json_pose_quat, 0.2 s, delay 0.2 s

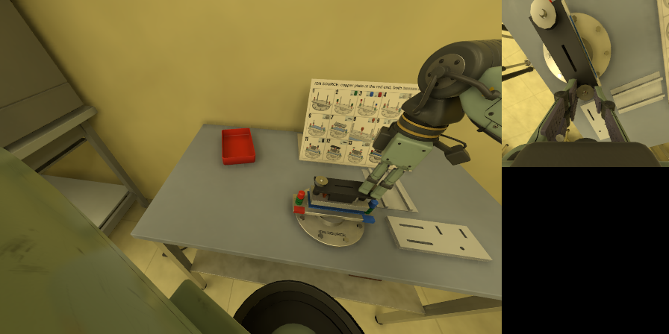R 603 -58 1010, 0 0 -100, 100 -2 0, 28. Base. Head 33 45. Camera 224 44 1329, 59 39 -71, 55 -84 0
{"arm": {"position": [0.603, -0.058, 1.010], "rotation": [0.001, -0.715, -0.699, 0.002], "gripper": 0.028}, "base": [0.000, 0.000, 0.000], "head": [0.578, 0.785]}

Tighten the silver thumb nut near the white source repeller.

{"arm": {"position": [0.604, -0.056, 1.010], "rotation": [0.000, -0.718, -0.696, -0.002], "gripper": 0.038}, "head": [0.575, 0.786]}
